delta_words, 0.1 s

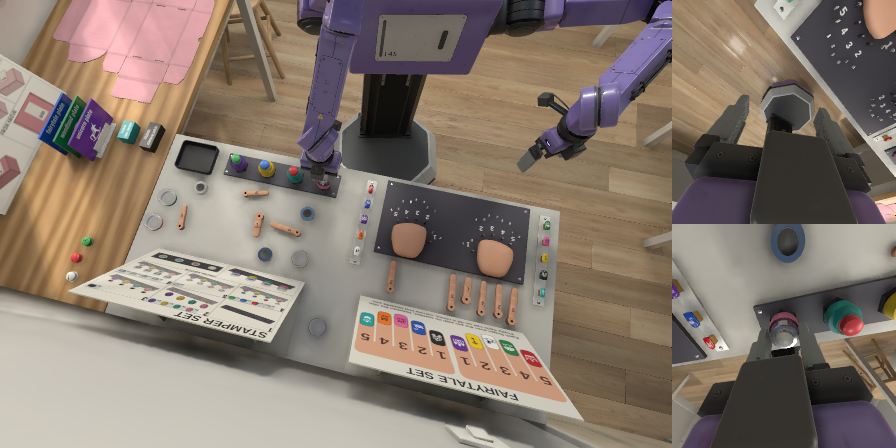R -59 928 416, 0 100 0, -97 0 25, 41. L 480 819 410, 0 100 0, -93 0 -38, 94. Base. Camera 984, -2 96 29, 100 3 0

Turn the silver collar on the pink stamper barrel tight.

R right 0 cw 1 open 9 L right 0 B500500500
